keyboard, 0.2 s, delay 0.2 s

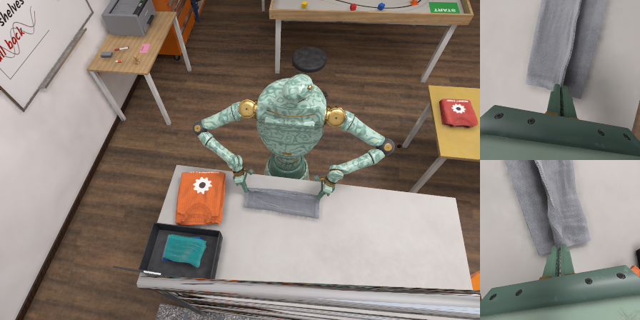R -117 1714 855, 25 85 -46, -18 -43 -89, 5. L 317 1712 784, -40 86 -32, 18 41 89, 3. Base. Camera 1766, -8 85 53, 100 9 0

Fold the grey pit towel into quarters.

R> d2 f7 w2 k1 q1 x2 L> d1 f7 w4 x2
